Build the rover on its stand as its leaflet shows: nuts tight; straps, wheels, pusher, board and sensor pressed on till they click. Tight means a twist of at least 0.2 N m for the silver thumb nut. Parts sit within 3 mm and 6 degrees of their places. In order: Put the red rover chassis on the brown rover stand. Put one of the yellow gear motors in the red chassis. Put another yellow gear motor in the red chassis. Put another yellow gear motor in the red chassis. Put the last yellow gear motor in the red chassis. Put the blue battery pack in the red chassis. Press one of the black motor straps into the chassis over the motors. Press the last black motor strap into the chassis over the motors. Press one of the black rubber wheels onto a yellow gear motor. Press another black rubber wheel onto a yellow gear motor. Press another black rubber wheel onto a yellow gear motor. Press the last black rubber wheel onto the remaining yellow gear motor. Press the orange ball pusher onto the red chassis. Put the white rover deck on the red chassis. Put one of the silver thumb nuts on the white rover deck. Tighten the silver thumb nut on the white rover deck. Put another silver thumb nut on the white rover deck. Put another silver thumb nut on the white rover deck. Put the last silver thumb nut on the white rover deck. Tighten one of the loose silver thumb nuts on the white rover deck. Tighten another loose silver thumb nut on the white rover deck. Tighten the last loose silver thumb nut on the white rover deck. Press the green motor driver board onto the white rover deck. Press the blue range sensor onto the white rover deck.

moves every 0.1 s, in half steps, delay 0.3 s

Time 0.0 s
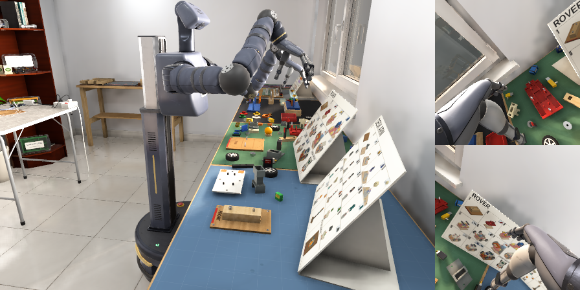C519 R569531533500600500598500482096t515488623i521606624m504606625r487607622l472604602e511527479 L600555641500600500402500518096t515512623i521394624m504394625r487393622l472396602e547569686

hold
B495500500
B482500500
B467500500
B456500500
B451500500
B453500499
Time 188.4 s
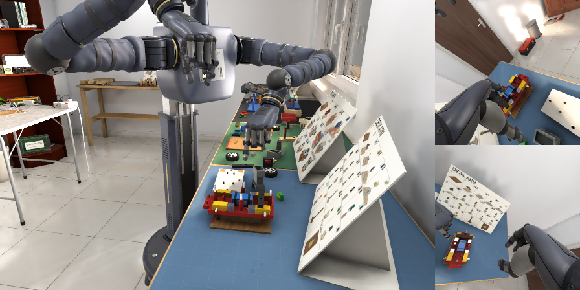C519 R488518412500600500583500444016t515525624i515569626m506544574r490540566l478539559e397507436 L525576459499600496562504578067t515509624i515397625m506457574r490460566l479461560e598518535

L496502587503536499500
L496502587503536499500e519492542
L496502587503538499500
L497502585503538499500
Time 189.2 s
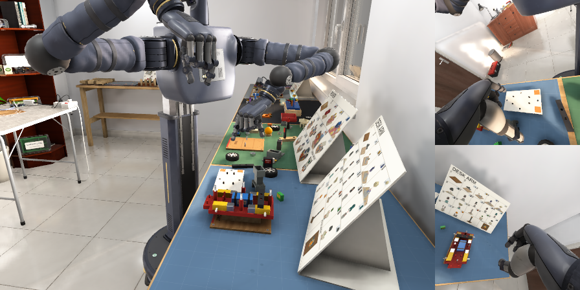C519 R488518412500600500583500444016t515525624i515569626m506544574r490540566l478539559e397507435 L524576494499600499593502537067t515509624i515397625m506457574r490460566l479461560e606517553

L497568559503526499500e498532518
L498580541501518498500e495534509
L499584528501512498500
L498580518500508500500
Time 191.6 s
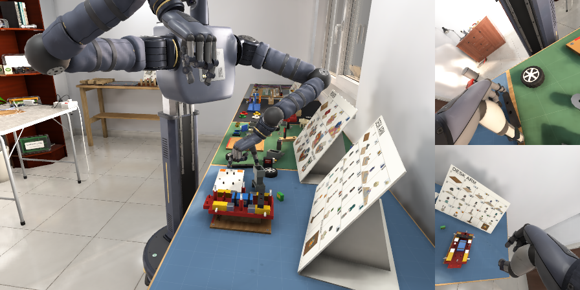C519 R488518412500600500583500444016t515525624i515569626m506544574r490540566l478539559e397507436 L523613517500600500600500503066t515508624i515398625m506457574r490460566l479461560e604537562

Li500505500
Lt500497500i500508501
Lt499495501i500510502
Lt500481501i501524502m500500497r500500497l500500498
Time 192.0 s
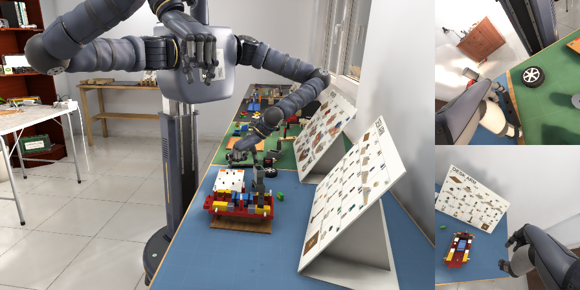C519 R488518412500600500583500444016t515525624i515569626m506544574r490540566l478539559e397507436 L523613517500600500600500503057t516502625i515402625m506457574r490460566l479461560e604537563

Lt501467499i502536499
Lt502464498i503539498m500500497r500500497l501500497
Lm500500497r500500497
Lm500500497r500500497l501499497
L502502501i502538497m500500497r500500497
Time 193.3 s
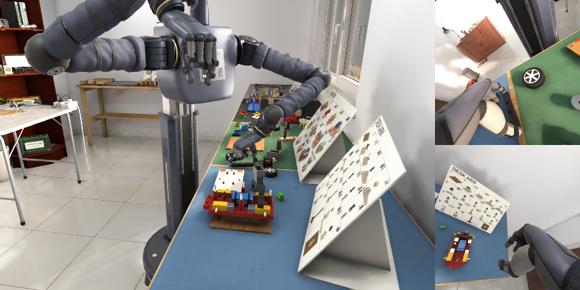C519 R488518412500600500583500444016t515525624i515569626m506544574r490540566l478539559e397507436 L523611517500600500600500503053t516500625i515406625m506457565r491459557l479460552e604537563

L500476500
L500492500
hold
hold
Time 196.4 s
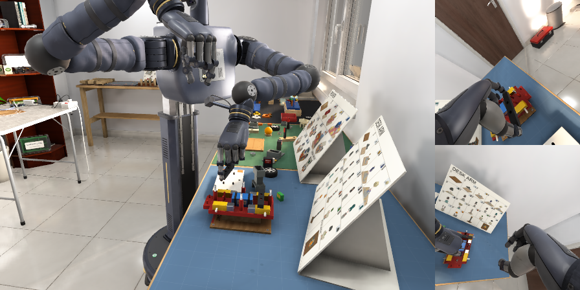C519 R488518412500600500583500444016t515525624i515569626m506544574r490540566l478539559e397507435 L504584439500600500531499595054t516500625i515406625m506455563r490458556l478459551e574531514

L501530498498498499500
hold
hold
hold
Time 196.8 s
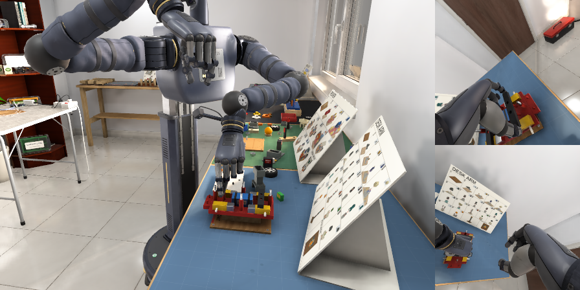C519 R488518412500600500583500444016t515525624i515569626m506544574r490540566l478539559e397507436 L502592430501600501518499598054t516500625i515406625m506455563r490458556l478459551e564538510

hold
Lt500464497r500499499l500499500
hold
hold
L500506500499500502500
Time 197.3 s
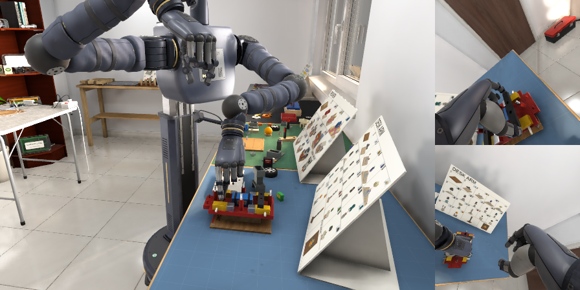C519 R488518412500600500583500444016t515525624i515569626m506544574r490540566l478539559e397507436 L502592430501600500518500598054t516500625i515406625m506455563r490458556l478459551e564539511

L500512500
L502516501
L502516501t502465498i502536498
L502514501
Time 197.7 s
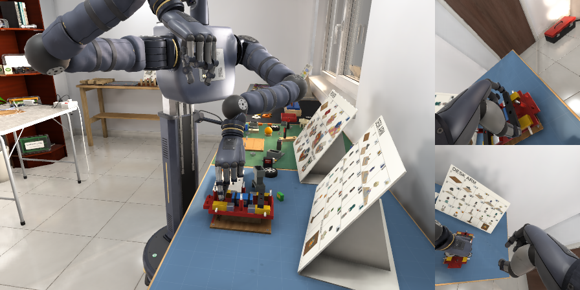C519 R488518412500600500583500444016t515525624i515569626m506544574r490540566l478539559e397507436 L502593430501600500518500598054t514500625i515406625m506455563r490457556l478458551e564539511

L499512502
L500512500
L502512501
L502510501500500500500
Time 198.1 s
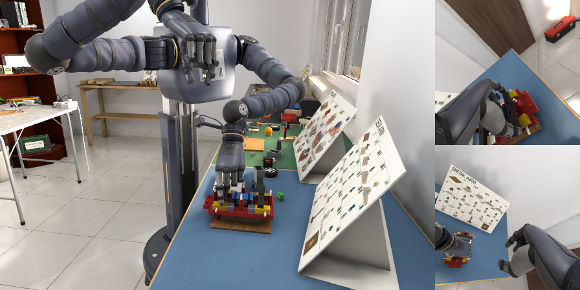C519 R488518412500600500583500444016t515525624i515569626m506544574r490540566l478539559e397507436 L503596430501600499518500598054t515500625i515406625m506455563r490457556l478458551e564541511

Lt502464498
L502506501
L502500501
L502496501
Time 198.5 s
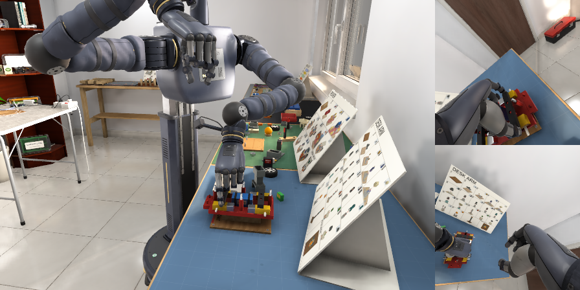C519 R488518412500600500583500444016t515525624i515569626m506544574r490540566l478539559e397507436 L502597430500600499518501598054t515500625i514406625m506455563r490457556l478458551e564541511

L502492501
hold
hold
hold
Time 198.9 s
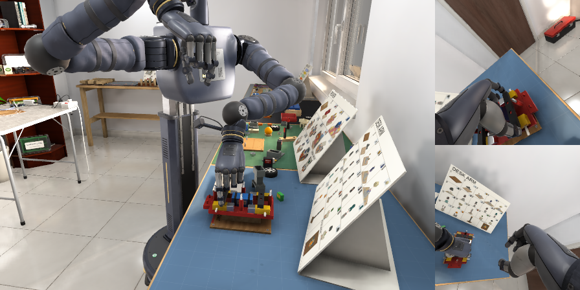C519 R488518412500600500583500444016t515525624i515569626m506544574r490540566l478539559e397507436 L502597430501600499518501598054t515499625i515405625m506455563r490457556l478458551e564541511

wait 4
Lt501482501i501519501
Lt500501500i500501500
Lt500501500i500499500
Lt500502500i500497500
Lt500503500i500497500
Lt500506499i500494499m500501503r500501502l500501501
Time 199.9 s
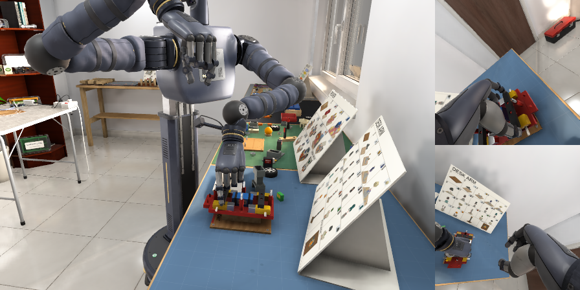C519 R488518412500600500583500444016t515525624i515569626m506544574r490540566l478539559e397507436 L503596430501600499518501598057t515502625i515404625m506455563r490457556l478458551e564541511

Lm500501506r500502506l501502505
Lm500500507r500501504l500501503
Lt500502500m500500506r500501503l501501505
Lm500500505r500501505l501501504
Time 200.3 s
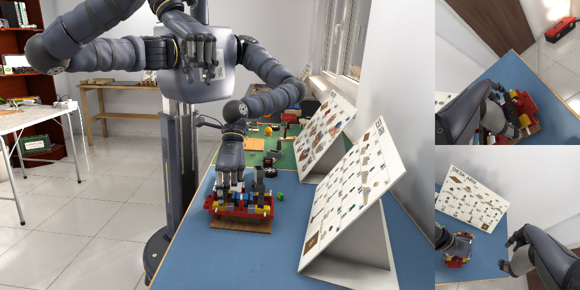C519 R488518412500600500583500444016t515525624i515569626m506544574r490540566l478539559e397507436 L502596430501600499518501598064t515506624i514398625m506456564r490458557l478459552e564541511

Lm500500504l501501504
Lt501501500r500500504
hold
hold
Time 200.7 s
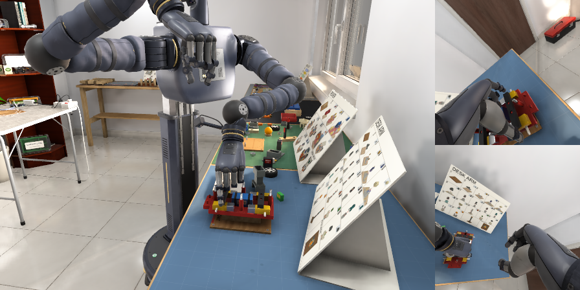C519 R488518412500600500583500444016t515525624i515569626m506544574r490540566l478539559e397507436 L502596430501600499518501598067t515509624i514397624m506456572r490460563l479461558e564541511

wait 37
L500498500
L500490500
L499474502
L501464503
L502462501
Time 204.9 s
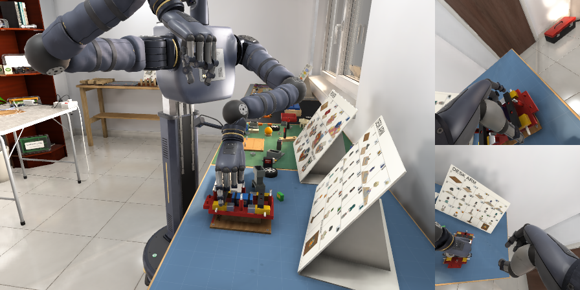C519 R488518412500600500583500444016t515525624i515569626m506544574r490540566l478539559e397507436 L502595430501600499518501598068t515510624i514397624m506456574r490460566l479461559e564541511

L501472498
hold
hold
hold
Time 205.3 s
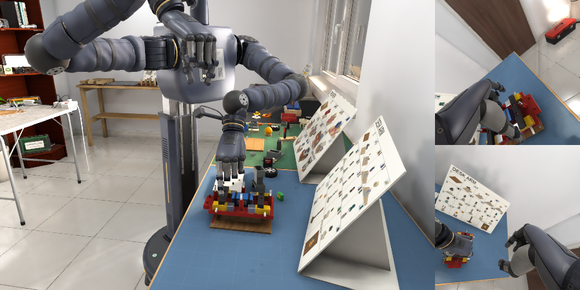C519 R488518412500600500583500444016t515525624i515569626m506544574r490540566l478539559e397507436 L503588430501600499518501598068t515510624i514397624m506456574r490460566l479461559e565537511

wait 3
L515480514t500492500i501509501
L531460530t500488500e545478518
L552454549502498501500t499488501i500508501e565474533
L567458562i500506500e576480549
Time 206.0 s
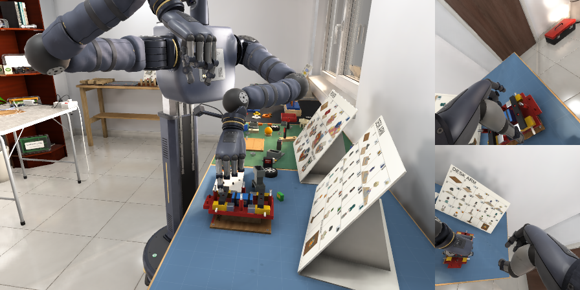C519 R488518412500600500583500444016t515525624i515569626m506544574r490540566l478539559e397507436 L503587430501600499518501598068t515510624i515397624m506456574r490460566l479461559e567537511

L575464569503498502500t500504500i500506501e581484564
L574468574t501492501i501517500m500500498r500500498l500500499e576482568
L574470574t500500499i500501500m500500501r500500501l500500501
L573472575t500502498m500500501r500500501
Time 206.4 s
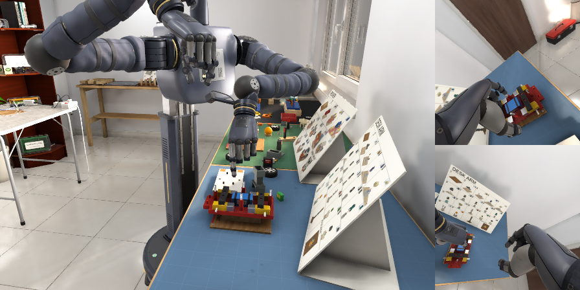C519 R488518412500600500583500444016t515525624i515569626m506544574r490540566l478539559e397507436 L515578442500600499517501599050t515497625i515409625m506456574r490460566l479461559e583532521

L573474575t499504498l500500501
L575474577t500500499
L572474577501500498500i500499500e550474594
L571474579t500498500e544468600
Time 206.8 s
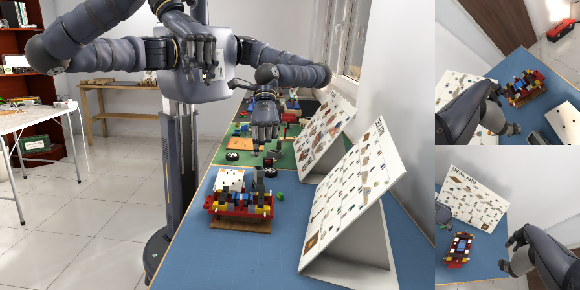C519 R488518412500600500583500444016t515525624i515569626m506544574r490540566l478539559e397507436 L531571458499600500516500599049t515498625i515412626m506456574r490460566l479461560e597529538

L571474579501500498500
L569472580
L569472580499500497500
L567474581498500496500
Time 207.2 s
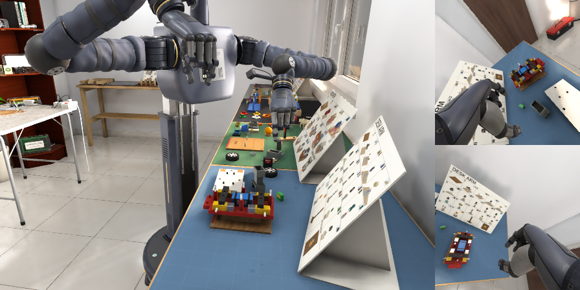C519 R488518412500600500583500444016t515525624i515569626m506544574r490540566l478539559e397507436 L547566475500600500516500599048t515497624i515410625m506456574r490460566l479461560e607523561

L565474582498500496500
L564474584499500497500
L563474585499500497500
L561474584498498496500
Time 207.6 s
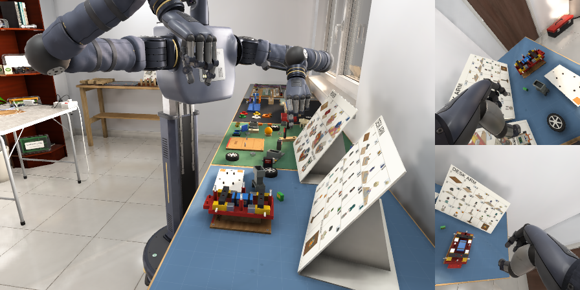C519 R488518412500600500583500444016t515525624i515569626m506544574r490540566l478539559e397507436 L560560490502600498516501599048t515496624i515410626m506456574r490460566l479461560e610520580

L560476586499498494500
L559478588499498494500
L556478588497498493500
L555478590497498493500
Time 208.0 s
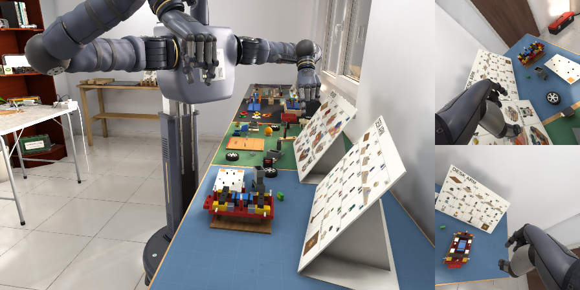C519 R488518412500600500583500444016t515525624i515569626m506544574r490540566l478539559e397507436 L574554508505600496515503599048t515496624i515410626m506456574r490460566l479461560e604514609

L554478592497496493500e413474592
L552480591497494493500e409482583
L551482592495494492500e405488571
L550484594496494491500e406496562
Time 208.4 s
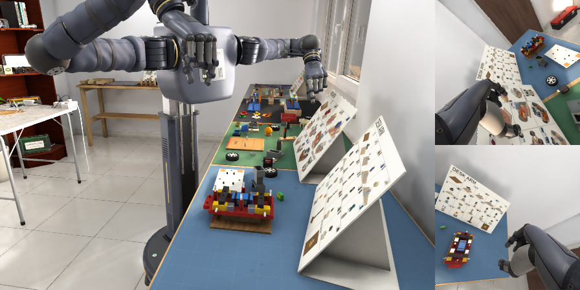C519 R488518412500600500583500444016t515525624i515569626m506544574r490540566l478539559e397507436 L587549528510599494514505599048t515496624i515410626m506456574r490460566l479461560e589507634

L546486596498492492500e410504551
L544488597498492492500
L543492599497490489500
L541492598497488489500
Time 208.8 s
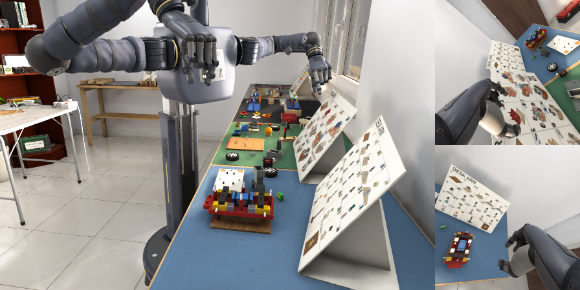C519 R488518412500600500583500444016t515525624i515569626m506544574r490540566l478539559e397507436 L600545551517598491509508599048t515496624i515410626m506456574r490460566l479461560e563505653

L538494598499488490500
L537498600499488490500
L534502601500484488500
L532504601500482488500
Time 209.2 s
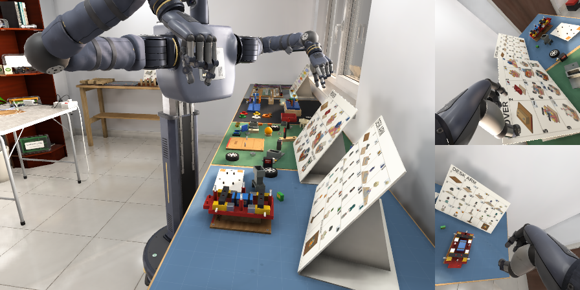C519 R488518412500600500583500444016t515525624i515569626m506544574r490540566l478539559e397506436 L608543570524596489503510599048t515496624i515410626m506456574r490460566l479461560e549506658

L530506600500482488500e449526504
L529510602502482489500
L529514602503480488500
L527516601505478489500
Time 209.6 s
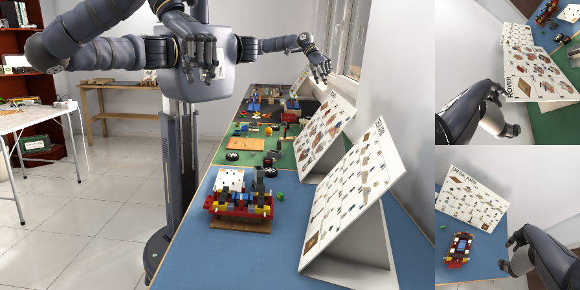C519 R488518412500600500583500444016t515525624i515569626m506544574r490540566l478539559e397506436 L616543592533594492492512599048t515496624i515410626m506456574r490460566l479461560e535510661

L524520599504476490500
L521522595505476489500e475538494
L517518572505480491500e496598483
L511514547503486495500e522636469
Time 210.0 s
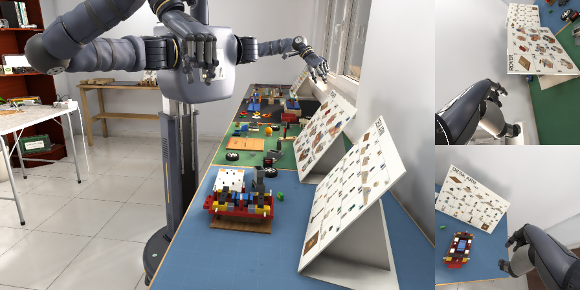C519 R488518412500600500583500444016t515525624i515569626m506544574r490540566l478539559e397507436 L624546618543590500476512596048t515496624i515410626m506456574r490460566l479461560e524516661

L510512537502488497500e537630459
L509512536504490498500e541606457
L509510536504490498500e540582459
L511516551505484496500e549580448
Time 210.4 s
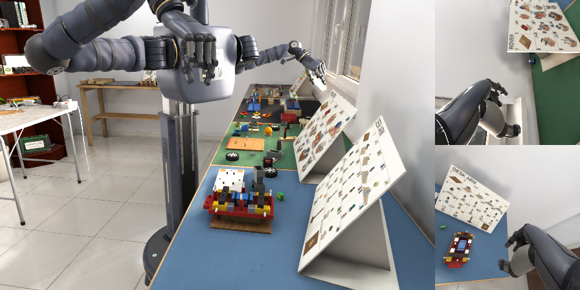C519 R488518412500600500583500444016t515525624i515569626m506544574r490540566l478539559e397507436 L627550631547588507466512593048t515496624i515410626m506456574r490460566l479461560e525534657

L514528572506478494500e556584436
L518538589508472495500e556572436
L519544591509470496500e550550446
L519546591510468495500e539534456
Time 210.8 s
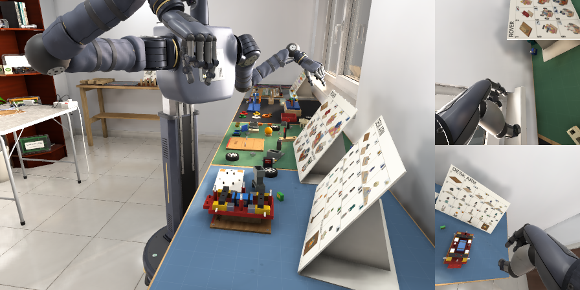C519 R488518412500600500583500444016t515525624i515569626m506544574r490540566l478539559e397507436 L629553641549586513457511590048t515496624i515410626m506456574r490460566l479461560e534555647

L517548590510468495500e528524466
L517554590511468497500e522516476
L518558589511468497500e515512483
L519560584511468497500e510508487
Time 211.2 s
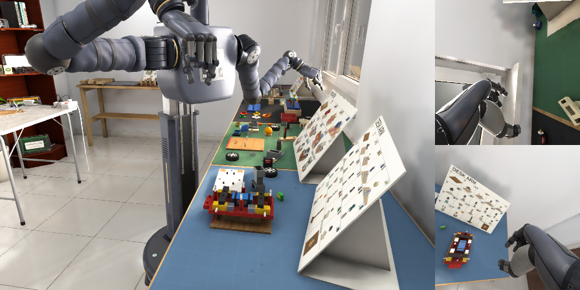C519 R488518412500600500583500444016t515525624i515569626m506544574r490540566l478539559e397507436 L633562661548583528439509579048t515496624i515410626m506456574r490460566l479461560e545567634

L516564580512468500500e504504493
L514570572512470500500e496500502
L514574565510474499500e491496506
L511576554507478500500e488492512
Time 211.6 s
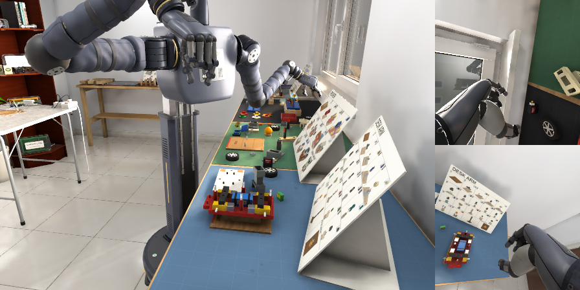C519 R488518412500600500583500444016t515525624i515569626m506544574r490540566l478539559e397507436 L637575680541580544423505563048t515496624i515410626m506456574r490460566l479461560e549570630

L510576541506482499500e493496507
L507568528506488499500e496500502
L503556514504494500500e493498503
L500538507e491498506
